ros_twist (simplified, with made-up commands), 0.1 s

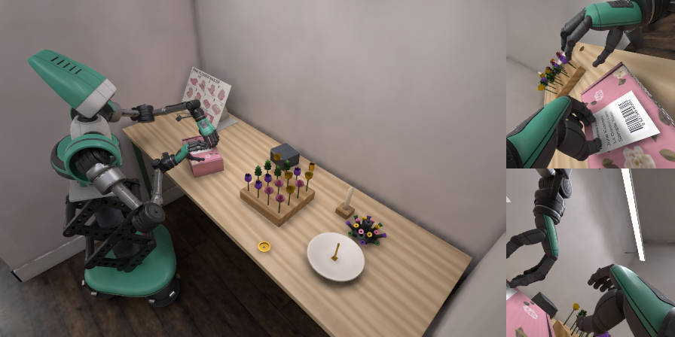R 495 -96 156, 93 -19 -33, 35 9 93, 60, tips 15 9 125, 21 84 126, 4 84 126, -13 85 121, -28 87 110. L 555 43 96, 15 2 -99, -18 98 0, 30, tips 15 -24 124, 21 -69 125, 4 -69 125, -12 -70 122, -28 -72 109. Base. Camera 271 -1274 1026, 29 71 -64, 92 -38 -1

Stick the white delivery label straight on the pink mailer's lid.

right_twist: {linear: {x: 0.132, y: -0.169, z: 0.031}, angular: {x: 0.00, y: 0.00, z: 0.00}}
right_gripper: {position: 0.060}
right_thumb: {thumb_x: 0.000, thumb_y: 0.000, thumb_z: 0.000}
right_index: {index_x: 0.000, index_y: 0.000, index_z: 0.000}
right_middle: {middle_x: 0.000, middle_y: 0.000, middle_z: 0.000}
right_ring: {ring_x: 0.000, ring_y: 0.000, ring_z: 0.000}
right_little: {little_x: 0.000, little_y: 0.000, little_z: 0.000}
left_twist: {linear: {x: 0.000, y: 0.000, z: 0.000}, angular: {x: 0.00, y: 0.00, z: 0.00}}
left_gripper: {position: 0.031}
left_thumb: {thumb_x: 0.000, thumb_y: 0.000, thumb_z: 0.000}
left_index: {index_x: 0.000, index_y: 0.000, index_z: 0.000}
left_middle: {middle_x: 0.000, middle_y: 0.000, middle_z: 0.000}
left_ring: {ring_x: 0.000, ring_y: 0.000, ring_z: 0.000}
left_little: {little_x: 0.000, little_y: 0.000, little_z: 0.000}
cmd_vel: {linear: {x: 0.000, y: 0.000}, angular: {z: 0.00}}
